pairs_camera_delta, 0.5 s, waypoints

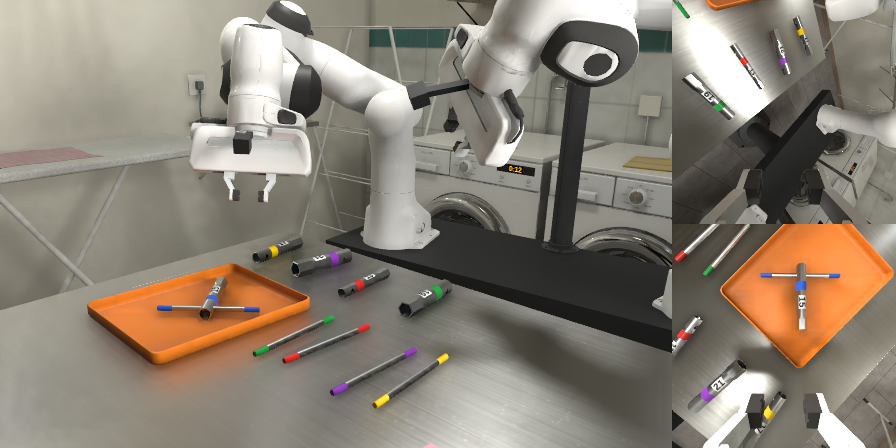R -144 -50 1034, -5 100 -7, -100 -5 2, 33. L 177 -131 919, -30 61 74, -20 -79 57, 36. Camera 1244, 1 -96 -29

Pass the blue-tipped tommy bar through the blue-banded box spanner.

R: position x=+4 y=-7 z=+2 rotation rx=-0.6 ry=+0.0 rz=-0.1 | L: position x=-1 y=+0 z=+0 rotation rx=+0.1 ry=-0.2 rz=-0.2 grip=+1
